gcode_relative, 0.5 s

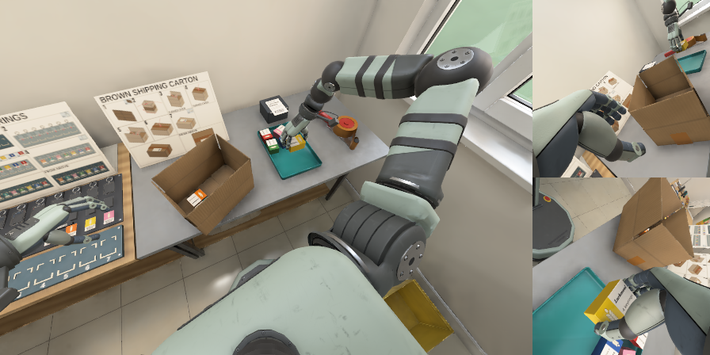R 445 -386 156, 1 -22 -98, 20 96 -21, 60, tips 14 5 105, 18 79 107, 3 77 105, -10 77 102. L 415 214 270, 6 -41 -91, -70 63 -34, 48, tips 12 -9 105, 17 -69 105, 4 -69 105, -10 -71 102. Base. Head -32 58. Camera 111 -37 662, 44 -28 -85, -54 -84 0

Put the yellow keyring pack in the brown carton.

T1 G91 G1 X62.8 Y118.4 Z61.4 A-0.2 B0.2 C11.4 S45.4
T2 G91 G1 X-0.2 Y0.4 Z0.0 A0.0 B0.0 C0.0 S48.5
